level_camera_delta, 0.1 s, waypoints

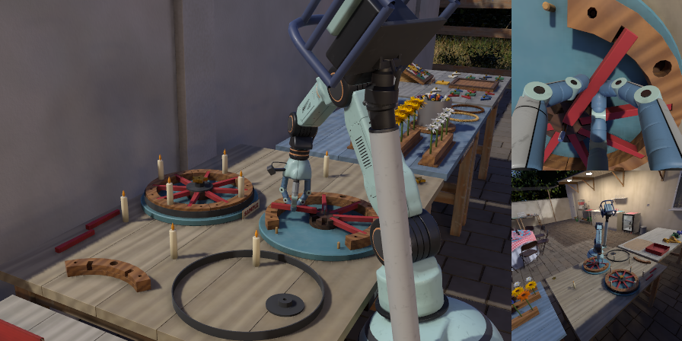R 122 678 1562, -8 99 -8, 10 9 99, 9, tips 0 -18 147, 7 7 144, -7 7 144. Base. Camera 753, 0 34 94, 100 -1 0

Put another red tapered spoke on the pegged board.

R500500500500500500491t500509496i496495497m505494497 B500500500
